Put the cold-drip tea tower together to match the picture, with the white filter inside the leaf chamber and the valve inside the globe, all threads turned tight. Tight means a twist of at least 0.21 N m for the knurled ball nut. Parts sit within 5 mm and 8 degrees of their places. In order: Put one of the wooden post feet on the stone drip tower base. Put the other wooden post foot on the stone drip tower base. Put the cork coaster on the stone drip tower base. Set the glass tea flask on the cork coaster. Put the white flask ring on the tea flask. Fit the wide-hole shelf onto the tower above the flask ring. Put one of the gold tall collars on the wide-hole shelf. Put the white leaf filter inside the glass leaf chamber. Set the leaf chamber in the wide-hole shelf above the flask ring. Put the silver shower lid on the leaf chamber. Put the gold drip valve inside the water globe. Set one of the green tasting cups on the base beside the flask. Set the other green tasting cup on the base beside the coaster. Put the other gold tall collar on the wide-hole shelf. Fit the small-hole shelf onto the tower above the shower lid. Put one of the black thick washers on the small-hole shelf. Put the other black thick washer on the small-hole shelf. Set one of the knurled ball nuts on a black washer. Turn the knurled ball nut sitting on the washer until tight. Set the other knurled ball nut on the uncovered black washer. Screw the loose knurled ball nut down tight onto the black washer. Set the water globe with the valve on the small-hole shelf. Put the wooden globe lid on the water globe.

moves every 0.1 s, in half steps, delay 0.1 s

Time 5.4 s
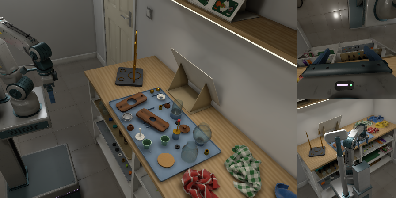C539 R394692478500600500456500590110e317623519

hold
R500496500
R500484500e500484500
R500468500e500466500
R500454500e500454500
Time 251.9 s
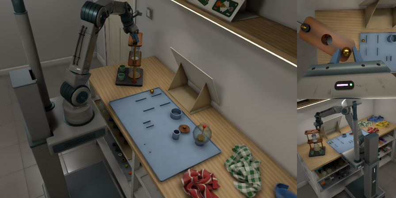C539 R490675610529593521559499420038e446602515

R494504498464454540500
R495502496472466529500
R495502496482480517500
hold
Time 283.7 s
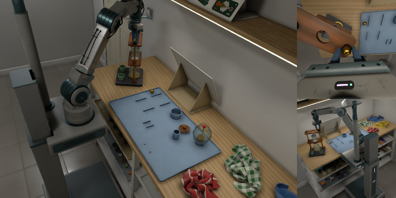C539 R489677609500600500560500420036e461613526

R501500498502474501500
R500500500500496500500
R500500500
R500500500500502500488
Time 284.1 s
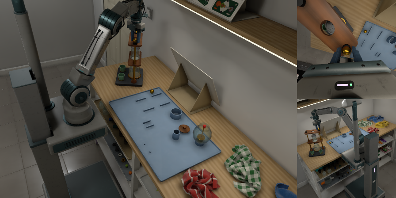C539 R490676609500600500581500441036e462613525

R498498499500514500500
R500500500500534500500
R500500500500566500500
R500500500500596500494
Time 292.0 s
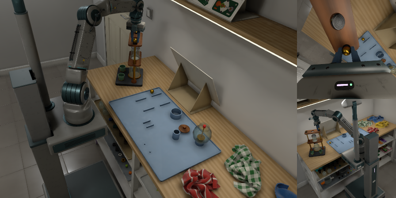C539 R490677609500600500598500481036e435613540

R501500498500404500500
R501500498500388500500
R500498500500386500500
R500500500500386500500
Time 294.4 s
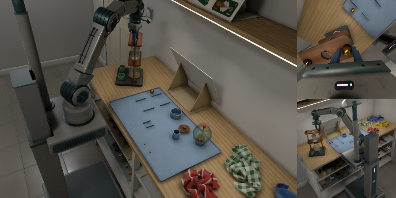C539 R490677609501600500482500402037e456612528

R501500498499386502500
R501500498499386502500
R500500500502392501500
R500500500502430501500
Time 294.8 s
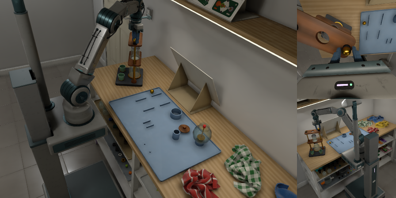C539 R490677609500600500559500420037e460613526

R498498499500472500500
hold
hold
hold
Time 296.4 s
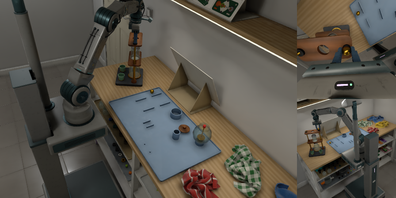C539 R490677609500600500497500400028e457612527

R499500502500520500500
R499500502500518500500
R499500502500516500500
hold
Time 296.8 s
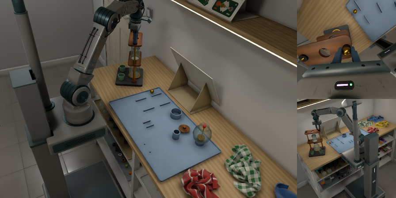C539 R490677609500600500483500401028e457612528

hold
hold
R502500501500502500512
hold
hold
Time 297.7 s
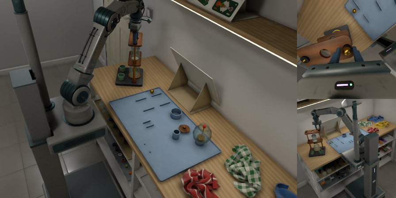C539 R489677609500600500480500402040e456612528

R449490494
R450486474
R455482450
R468468443
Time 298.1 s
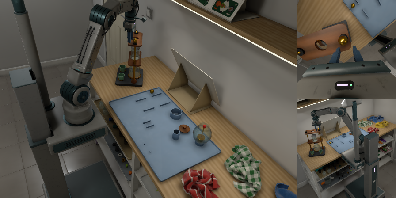C539 R480675608500600500480500402040e451608525

R482452458501500498500
R501462466500500497500
R517500455498502493500
R526542437496502489500
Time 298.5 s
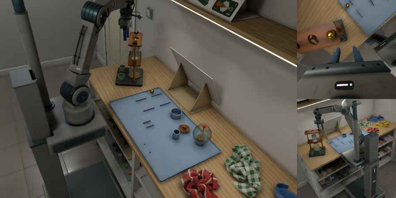C539 R476667598501600500480501402040e446602515

R530570425497502488500
R534588423497502488500
R539596426497502485500
R544600436497502485500
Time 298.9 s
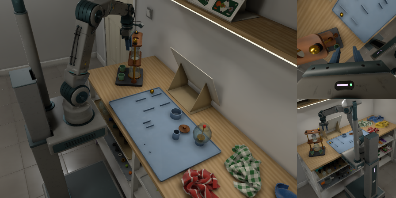C539 R482680584509600498479500402040e442598508

R550602448497502485500
R558604464495502484500
R564606479495502484500
R568604494495502484500
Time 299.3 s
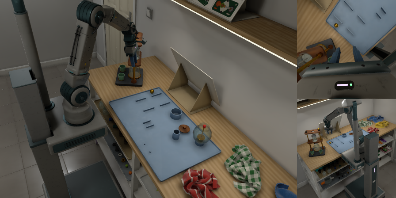C539 R493701573520598495477500403040e445599509

R571602509497502485500e548544572
R576598523498502483500
R577596534498500483500
R576590539497500485500
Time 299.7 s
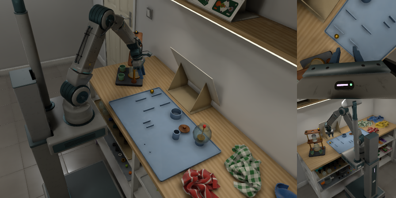C539 R507723574531595492476500403040e455608522

R574584539497502488500
R560568534499502489500
R543546523499502492500
R523524513499500494500
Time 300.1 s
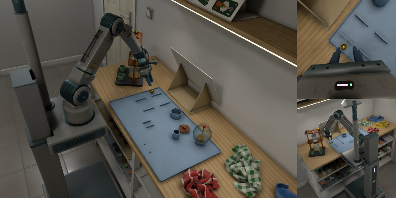C539 R521740581539592490475500403040e464622537

hold
hold
R502498501501500498500
hold
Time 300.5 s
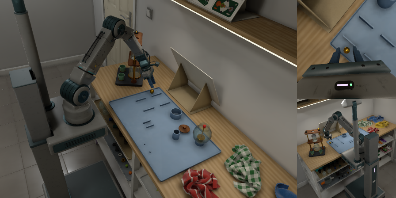C539 R524743583541591489475500403040e465626541

hold
hold
R499516502
R500534503
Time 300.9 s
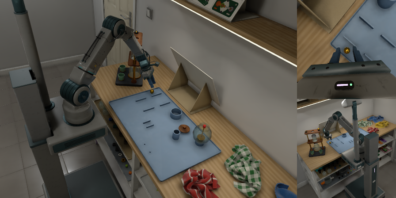C539 R524744583541591490475501403040e465626541

R503554502
R503560502
R500552500
R500534500
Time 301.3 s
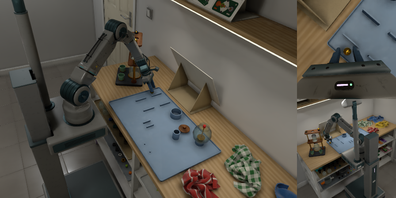C539 R525754584541591490475500403040e466632545

R500516500
hold
hold
R500498500
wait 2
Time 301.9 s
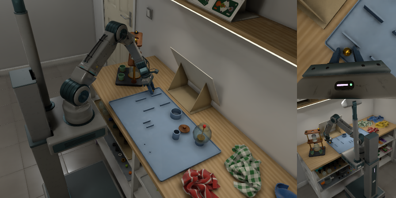C539 R525758584541591490475500403040e467635548

R500500500500500500494
hold
R500500500500500500494
hold
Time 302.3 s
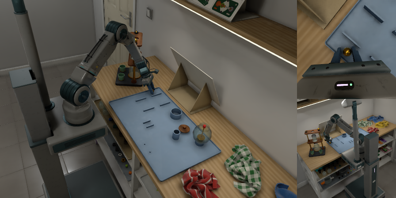C539 R525758584541591490475500403029e467635548

R500500500500500500494
hold
R498490496
R497476490
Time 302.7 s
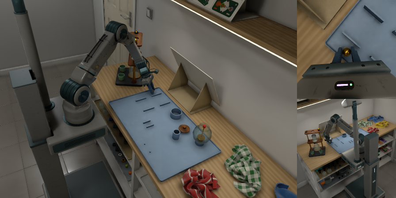C539 R525758584541591490475500403028e467635548

R495448484
R493420477
R491394478
R494378485
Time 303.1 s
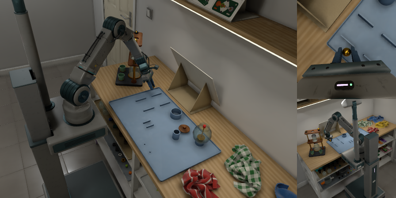C539 R524745580541590490475501403028e465627542

R496370495
R501368498
R501366498
R500366500
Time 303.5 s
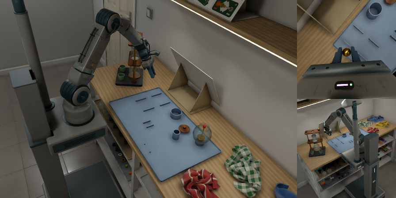C539 R523719579541590490475501403028e459614528

R498366503
R497368508500498500500
R489374521500494500500
R473384545500486500500
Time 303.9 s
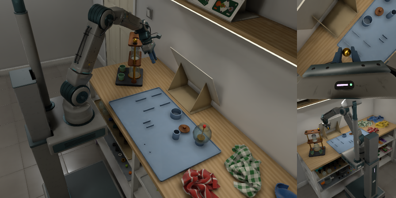C539 R523691580541590490476501403028e453606518

R457406573500480500500
R447432595500474500500
R440452608500470500500
R437460611500468500500
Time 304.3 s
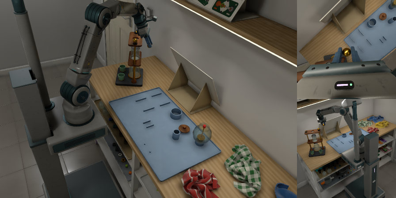C539 R513673596542591497491501400028e450604519

R436462612500468500500
R436462612500468500500
R435468614500466500500
R432472614500466500500
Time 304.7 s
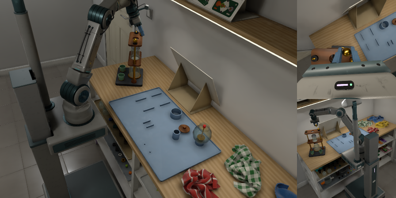C539 R500665619542591506514500401028e449610529

R436486610503468500500
R439502605503470500500
R453516585500476500500
R466520560500482500500
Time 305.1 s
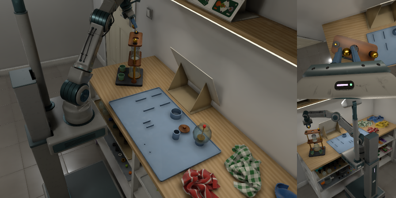C539 R486663641539591515536500407028e448620544

R482518534501490498500
R489514517503494500500
R494508508
R498506503
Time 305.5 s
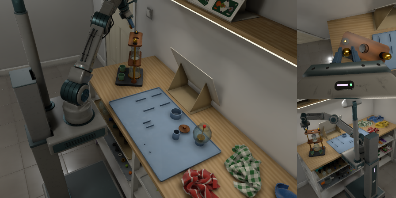C539 R482667648538590519543501410028e446626550

hold
hold
R500498500
hold
hold
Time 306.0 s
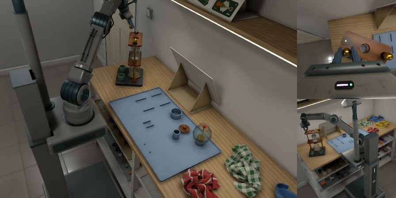C539 R482667648538590519543501410028e446626551

hold
R510502503
R523506510
R539512518
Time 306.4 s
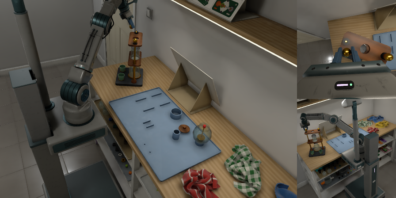C539 R483668649538590519543501410028e447626551

R547516521
R538520516
R520520510
R505518504
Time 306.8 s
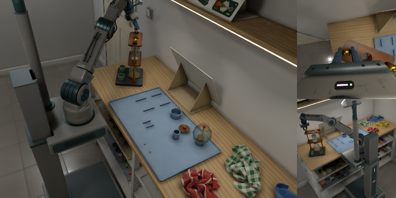C539 R491672653538591518542501409028e450635557

R500514500
hold
hold
hold
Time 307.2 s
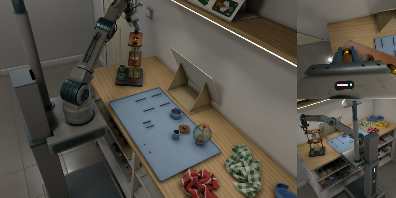C539 R491674653538590519543501410028e450635557

R501502498498498499510
hold
R500502500499500502500
hold
R497500500500496500500
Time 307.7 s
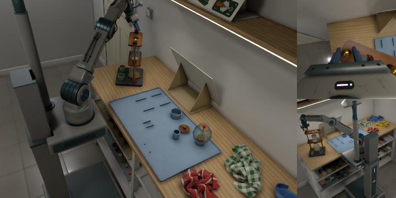C539 R492674653538591518543500410038e450635557

R498500499500486500500
R497500498498470503500
R497502498497452508500
R496504499494440508500
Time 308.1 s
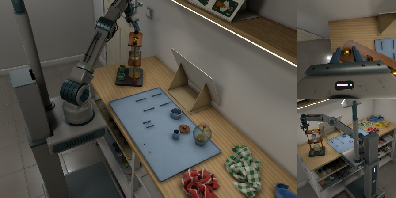C539 R491674653535591522552500415038e452633555

R494504498495436506500
R494504498495444506500
R497502498496460505500
R498502499496476502500
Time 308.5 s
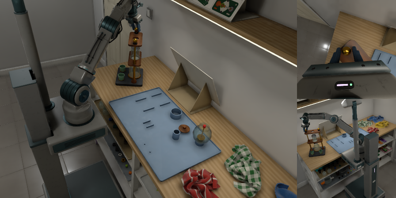C539 R490675652520593530582500443038e458631550

hold
R500498500500498500500
hold
hold
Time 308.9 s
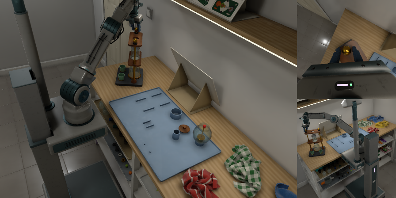C539 R489675652516594530588500453038e460632550

hold
R500500500502514504486
R500500500505532509500
R500500500511562519500
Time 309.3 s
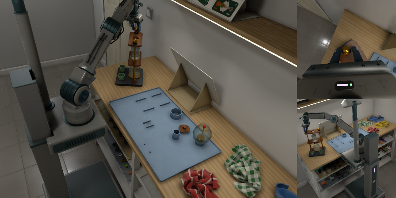C539 R490675652516594530586501450030e460632550

R500500500516588528500
R500500500520600533500
R498500499519604535494
R500500500517604533500
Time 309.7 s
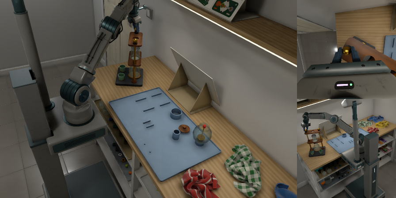C539 R490675652516594530546520413028e458631550

R500498500520604533500
R500498500521604531500
R498498499520604533500
R498498499520604533500
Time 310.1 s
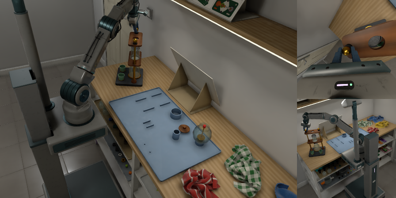C539 R490676652516594530470534411028e456630551

R498498499520604533500
R500498500518604532500
R500498500517604533500
R500498500517604533500
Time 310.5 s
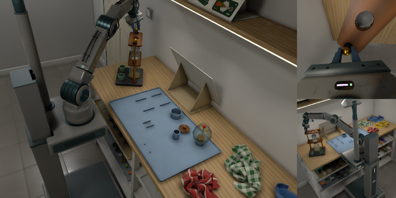C539 R490676652517594530412528461028e453629551

R500500500519604535500
R500500500519606535500
R500500500519606535500
R498502499519604535500
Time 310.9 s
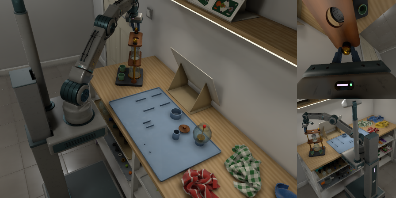C539 R490675652517594530406506535028e450629552

R498500499520604533500
R498500499520604533500
R500500500519604535500
R500500500520604536500
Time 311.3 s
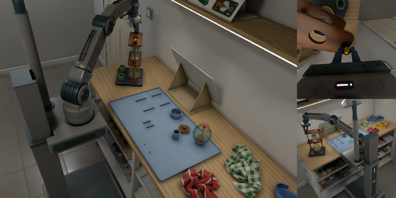C539 R490675652517594529456481588028e448629553

R500498500520604533500
R500498500520604533500
R498498499520604533500
R498498499520604533500
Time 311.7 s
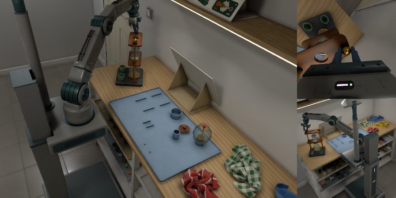C539 R490676652516594529532467589028e446630555

R498498499518604532500
R498498499518604532500
R500498500518604532500
R500498500517606533500
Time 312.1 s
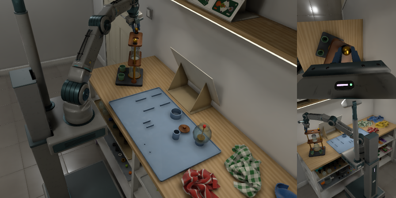C539 R490676652516594530589473537028e444630555

R498500499517598531500
R498500499511564521500
hold
hold
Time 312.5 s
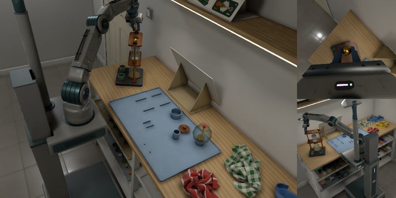C539 R490675652517594530596491474028e441630556

hold
R498500499498486499510
R498500499496468492508
R501500498489438481500
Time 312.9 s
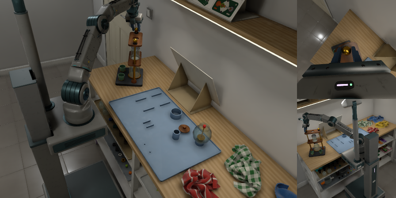C539 R489676652516594530596491475038e441630556

R500500500484412472500
R502500501482398468500
R501498498482396468500
R501498498482396468500
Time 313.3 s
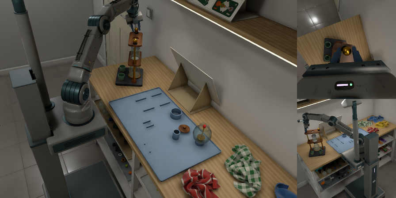C539 R489676653516594530592474531036e443630555

R500500500483396467500
R500502500483396467500
R498500499482396468500
R501498498482396468500
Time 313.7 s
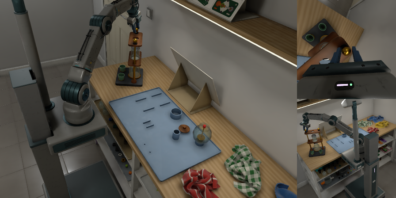C539 R489676653516594530538466586036e446629554

R500500500482396468500
R500500500483396467500
R500500500483396467500
R501500498482396468500
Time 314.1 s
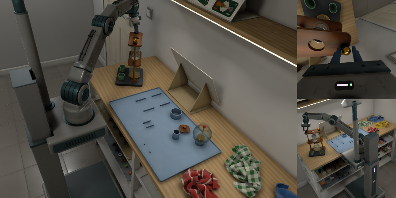C539 R489676652516594530463478590036e448629553

R501500498480396467500
R500500500481396465500
R500500500483396467500
R501500498482396468500
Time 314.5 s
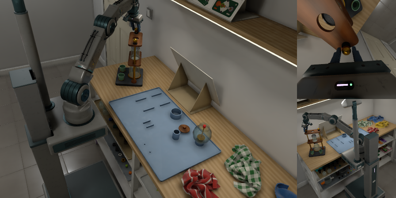C539 R490676652517594530409503541036e451629552

R501500498482396468500
R500500500483396467500
R498498499483396467500
R500498500483396467500
